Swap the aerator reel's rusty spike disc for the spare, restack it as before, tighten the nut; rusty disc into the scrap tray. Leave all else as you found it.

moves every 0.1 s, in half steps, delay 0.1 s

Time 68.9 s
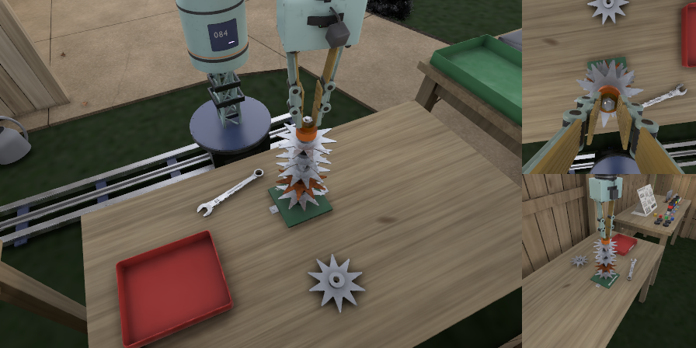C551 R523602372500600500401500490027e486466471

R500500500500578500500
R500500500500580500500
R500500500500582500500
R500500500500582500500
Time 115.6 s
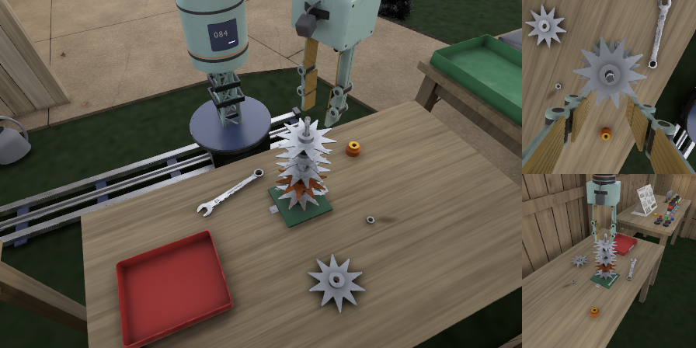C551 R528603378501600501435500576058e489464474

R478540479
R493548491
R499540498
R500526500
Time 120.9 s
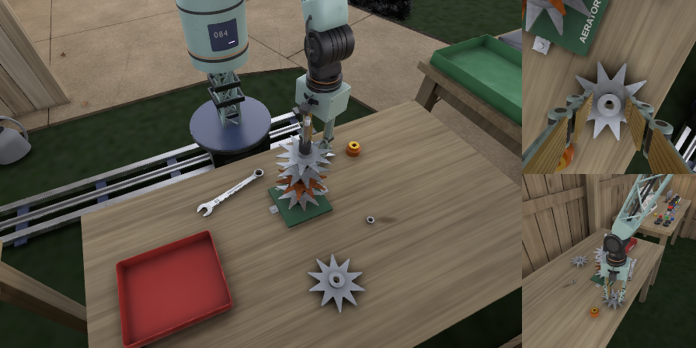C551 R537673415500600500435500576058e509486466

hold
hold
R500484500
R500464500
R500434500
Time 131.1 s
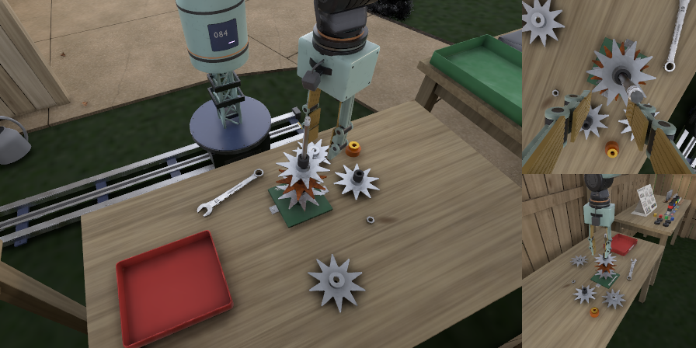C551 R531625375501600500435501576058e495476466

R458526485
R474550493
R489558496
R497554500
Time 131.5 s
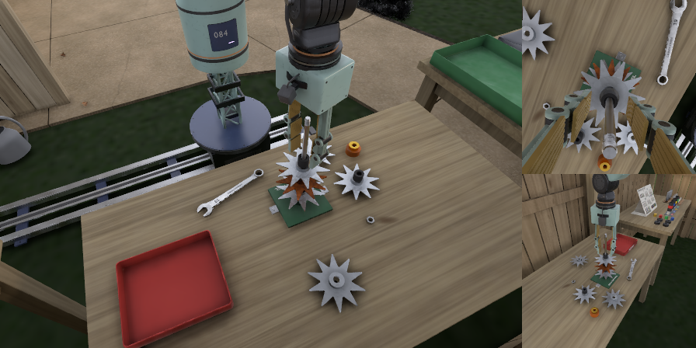C551 R523633372500600501435500576058e490479461

R500538500
R501524502
hold
hold
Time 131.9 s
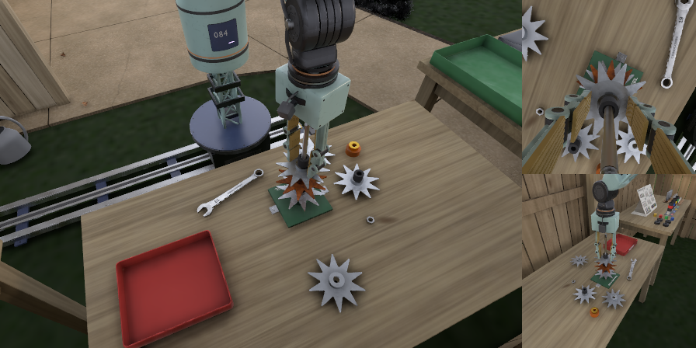C551 R523639372500600500435499576058e491482460

R500500500
R500500500500500500466
hold
R500500500
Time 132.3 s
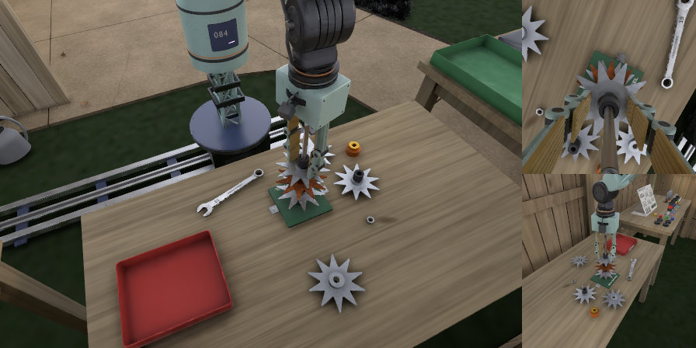C551 R523639372500600500435500576058e491482460

hold
hold
hold
hold
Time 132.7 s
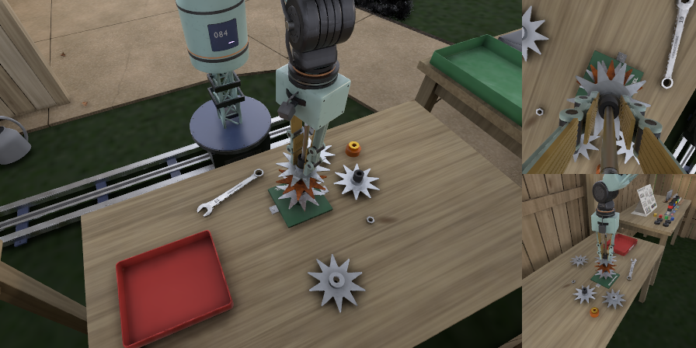C551 R523639372500600500435500576033e491482460

hold
R500486500
R500470500
R500442500
R500418500
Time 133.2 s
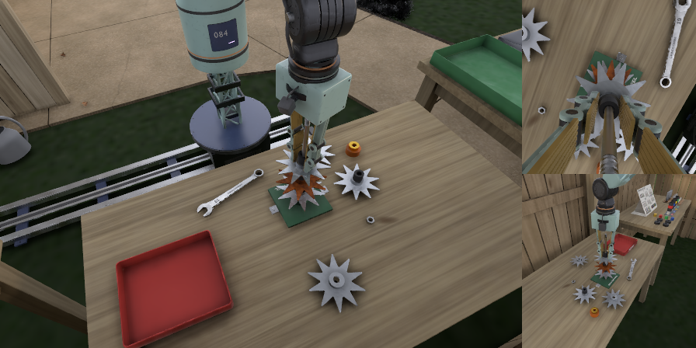C551 R523633372500600500435500576033e490479462

R500398500500500500500
R500392500
R500390500
R500390500
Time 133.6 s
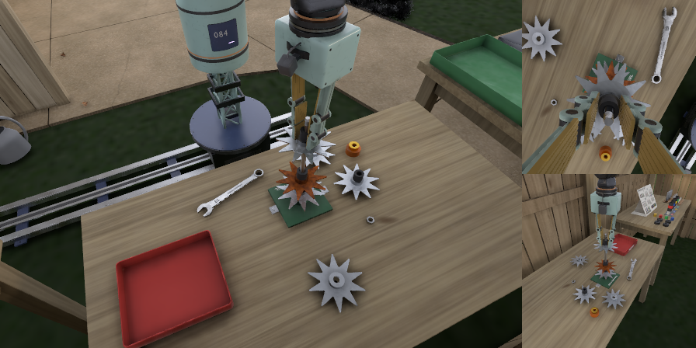C551 R523610372500600499435501576033e487468469

R500396500
R499406498
R496426495
R494444489
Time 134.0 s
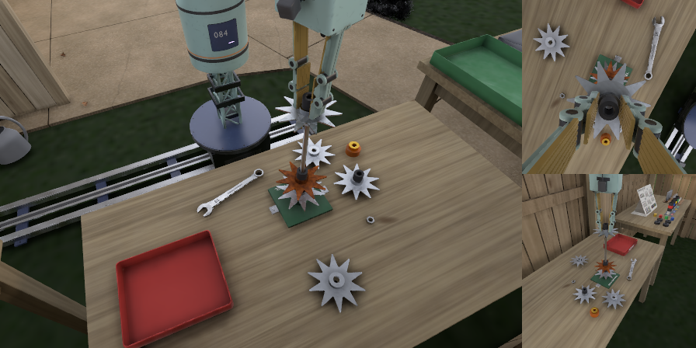C551 R523592372500600499435501576033e485462474

R487464480
R478480469
R469500458
R462518448
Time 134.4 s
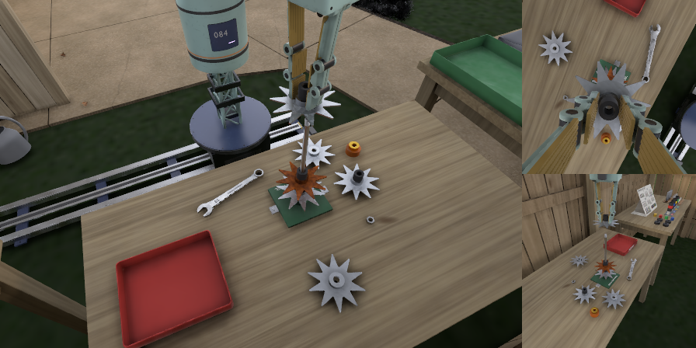C551 R518585366500600500435500576033e482464472

R458538444
R458552444
R460568442
R462576446
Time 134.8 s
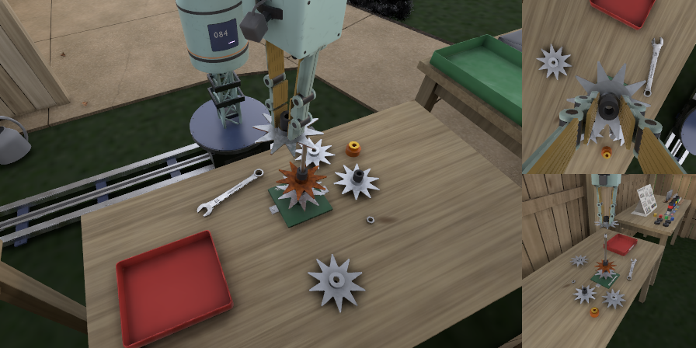C551 R509596353500600502435499576033e479476461

R463584450
R467584458
R473584463
R477584467
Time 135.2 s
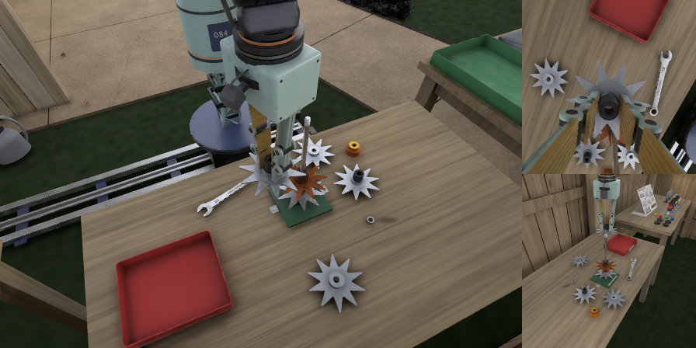C551 R502614344500600501435499576033e476490451

R481584472
R484582477
R487584480
R489582483
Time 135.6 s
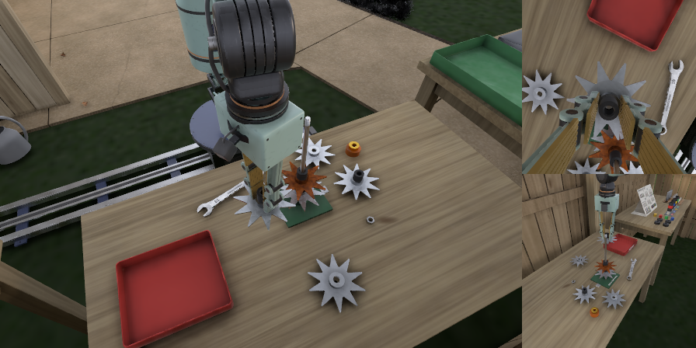C551 R498633338500600501435499576033e475502444

R490584487
R493584491
R494584492
R496582495
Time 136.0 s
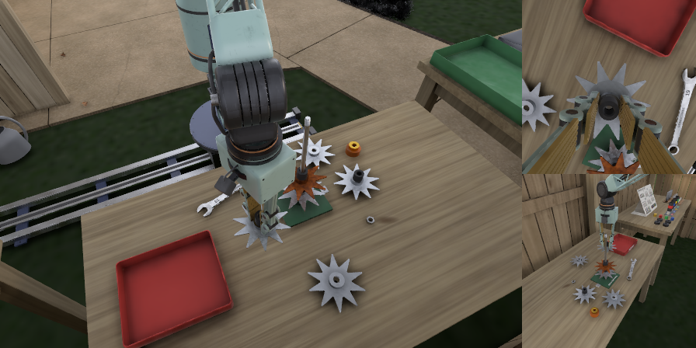C551 R497649336500600501435499576033e475511440

R499582498
R499580498
R500568500
R500550500
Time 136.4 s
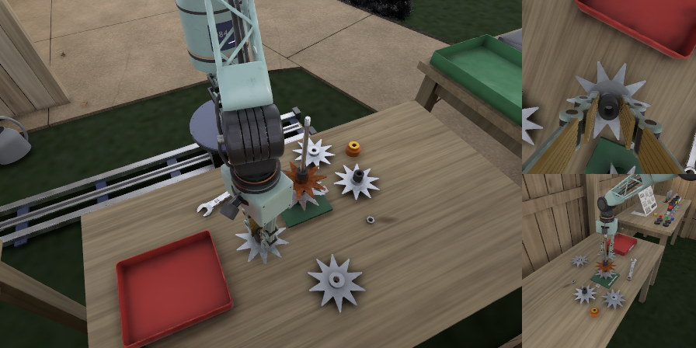C551 R496667335500600501435499576033e475523436

R501532502
R500518500
R500508500
hold
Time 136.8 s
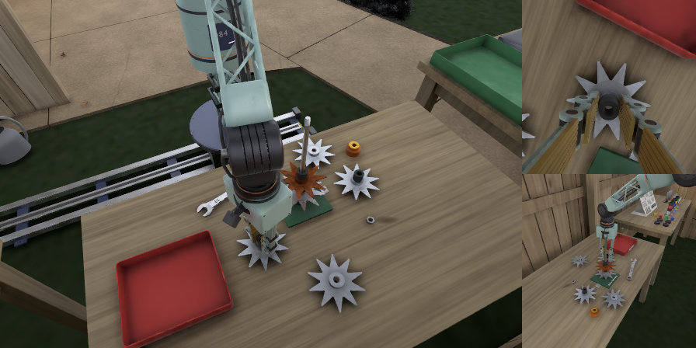C551 R496673335500600500435500576033e476528435

hold
R500502500500500500525
hold
hold
hold
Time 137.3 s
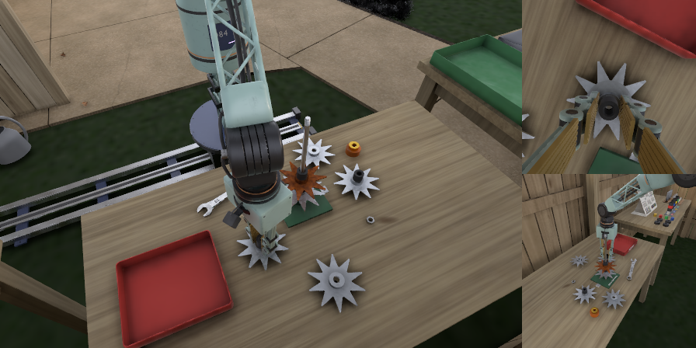C551 R496673335500600500435500576037e476528434

hold
hold
hold
hold
R500484500
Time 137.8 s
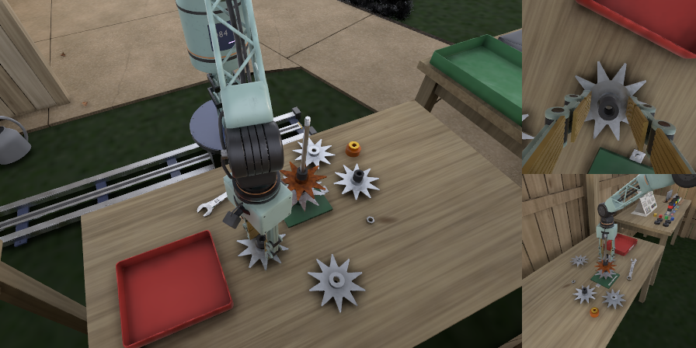C551 R496673335500600500435500576058e476528434

R500464500500500500494
R500434500
R501416502
R503404508497496505500
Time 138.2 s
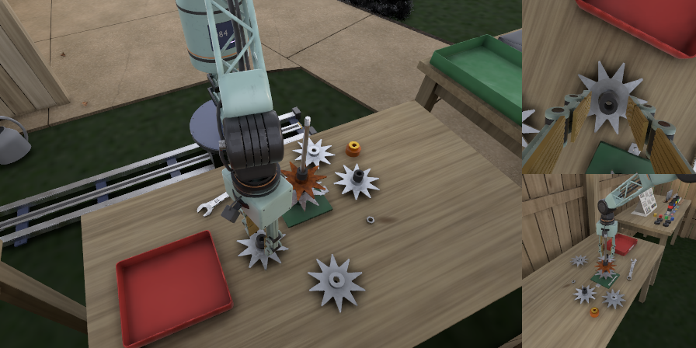C551 R496666335500600500435500576058e475523436

R510402513493490511500
R521406527488486517500
R531412542482482522500
R544426559479480524500
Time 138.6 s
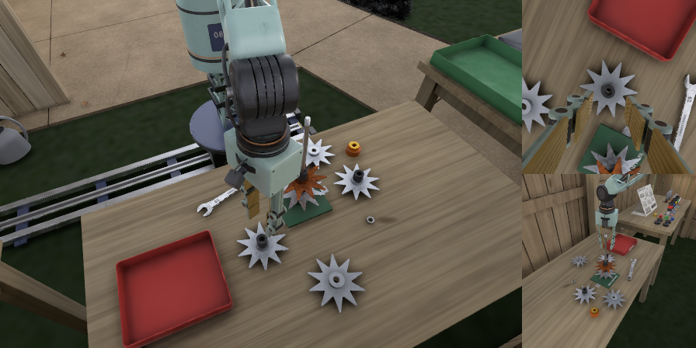C551 R499644339493599491430501571052e481497448

R553442570479480524500
R558468577479480524500
R559482581477480523500
R556500575479482519500
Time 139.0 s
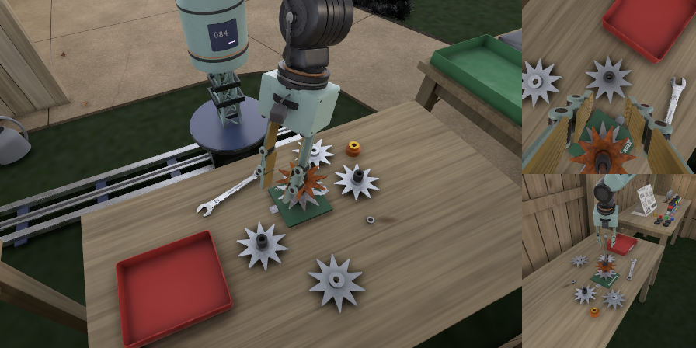C551 R510633355480594471419501559052e495476466

R550514567482484516500
R544526559485488514500
R539538550489492509500
R528546536494494505500
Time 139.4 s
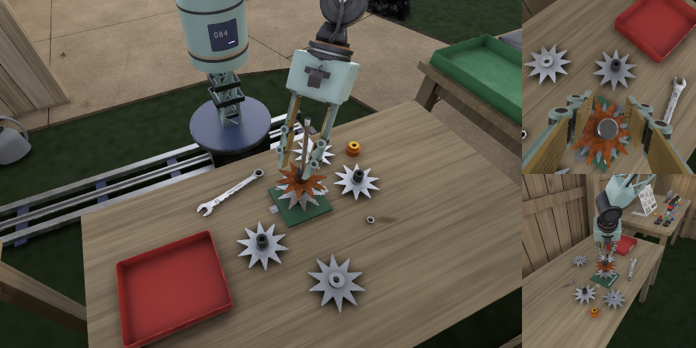C551 R519635367475587457414500550052e504473473

R512550519
R503542508
R500530500
R498518501
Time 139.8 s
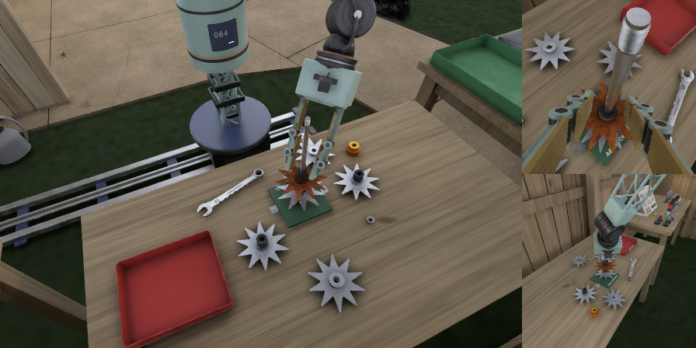C551 R523645373474584453412500548052e510478472

hold
R500500500
hold
R500500500500500500464
